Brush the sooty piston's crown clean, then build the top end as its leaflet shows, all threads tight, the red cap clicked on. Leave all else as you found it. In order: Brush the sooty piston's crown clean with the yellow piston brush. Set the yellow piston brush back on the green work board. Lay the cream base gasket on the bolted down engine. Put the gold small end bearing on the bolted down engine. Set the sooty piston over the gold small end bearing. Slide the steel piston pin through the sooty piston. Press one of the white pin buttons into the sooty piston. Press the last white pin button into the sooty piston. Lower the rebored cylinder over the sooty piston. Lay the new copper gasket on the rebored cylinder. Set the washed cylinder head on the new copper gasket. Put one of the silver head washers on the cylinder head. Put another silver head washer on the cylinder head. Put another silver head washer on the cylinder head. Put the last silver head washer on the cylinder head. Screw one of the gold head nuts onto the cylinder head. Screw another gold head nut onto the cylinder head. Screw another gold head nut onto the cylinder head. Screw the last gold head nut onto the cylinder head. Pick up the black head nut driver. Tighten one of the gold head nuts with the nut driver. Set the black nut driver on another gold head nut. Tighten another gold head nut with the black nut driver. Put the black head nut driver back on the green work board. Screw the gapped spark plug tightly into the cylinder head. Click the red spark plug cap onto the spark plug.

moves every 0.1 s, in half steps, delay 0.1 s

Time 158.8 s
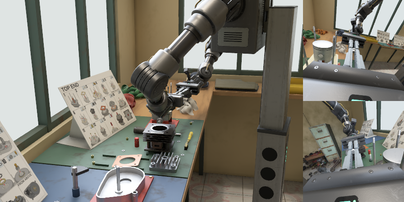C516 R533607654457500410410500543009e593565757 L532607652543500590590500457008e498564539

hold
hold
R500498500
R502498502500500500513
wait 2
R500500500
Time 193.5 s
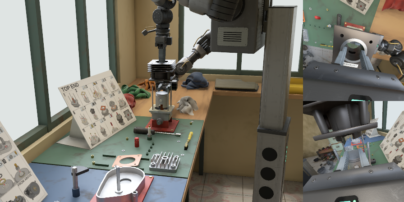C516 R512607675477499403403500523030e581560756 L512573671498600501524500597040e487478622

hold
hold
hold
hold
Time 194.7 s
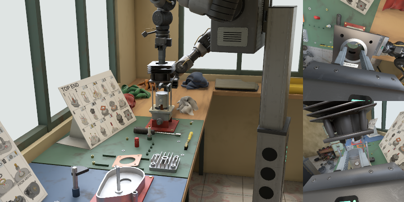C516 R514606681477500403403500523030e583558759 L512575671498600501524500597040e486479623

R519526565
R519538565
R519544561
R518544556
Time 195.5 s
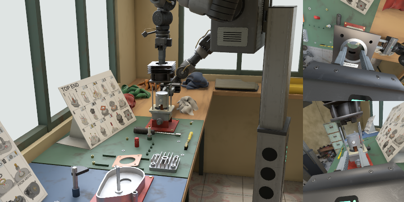C516 R519619703477500403403500523030e584561757 L512575672498600501524500597040e486479623

hold
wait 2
R504498498
hold
hold
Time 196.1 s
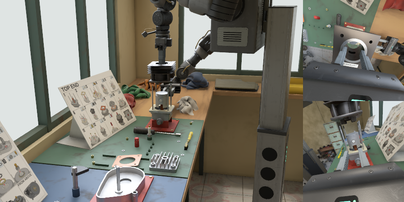C516 R520619703477500403403500523030e584561757 L512575671498600501524500597040e486479623

hold
L504480498
L506478499
L506488499
L504504498
L502512498
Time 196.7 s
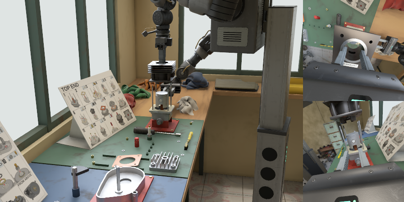C516 R520619703477500403403500523030e584561757 L512574672498600501524500597040e487479623

L502508498
hold
hold
R504498496
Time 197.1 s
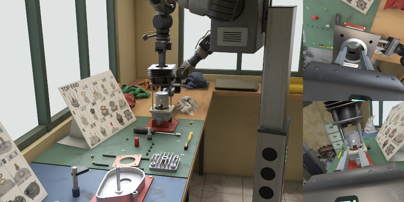C516 R519619704477500403403500523030e584561757 L512579672498600501524500597040e486482624

hold
L504484498
R502498498
L502488498
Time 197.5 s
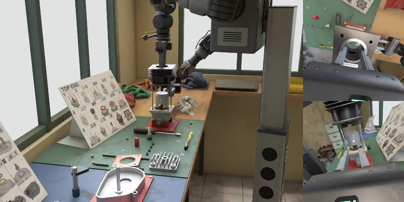C516 R520619703477500403403500523030e584561757 L513579672498600501524500597040e486482624

L504490498
L504494498
L504494498
L504498498
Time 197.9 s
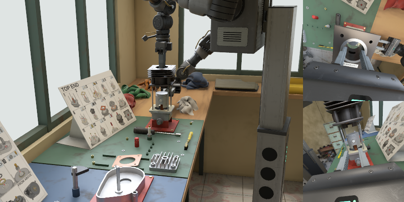C516 R520619703477500403403500523030e584561757 L512580672498600501524500597040e486483624

L506498499
L504498498
L504494498
L504494498
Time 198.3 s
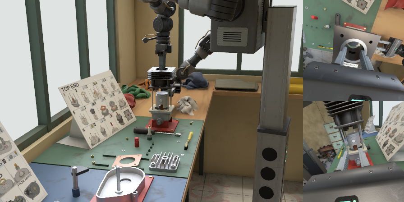C516 R520619703477500403403500523030e584561757 L512582672497600500524500597040e486485625

L506492499
L506492499
L506490501
L504488498
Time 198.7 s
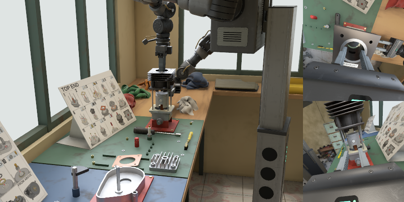C516 R520619703477500403403500523030e584561757 L512584672497600500524500597040e486486625

hold
hold
hold
hold
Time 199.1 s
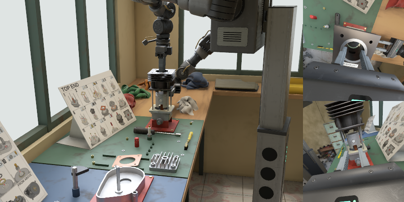C516 R520619703477500403403500523030e584561757 L512584672498600501524500597041e486487625

hold
hold
hold
hold
hold
hold
hold
hold
hold
hold
hold
hold
hold
hold
hold
hold
L504484500
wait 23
L502484500
hold
hold
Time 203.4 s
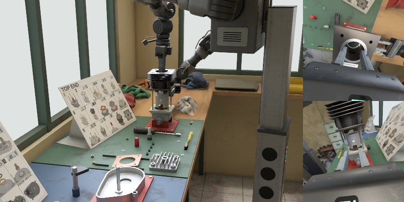C516 R520619703477500403403500523030e584561757 L512585672498600500524500597041e486487625

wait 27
L504482498
hold
hold
hold
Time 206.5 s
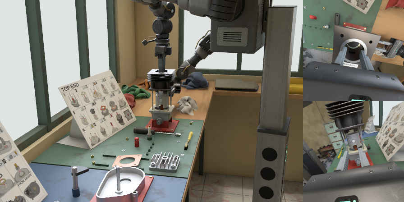C516 R520619703477500403403500523030e584561757 L512584672498600501524500597041e486487625

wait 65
L504484498
L504486498
L502488498
L502490498
L502490500
hold
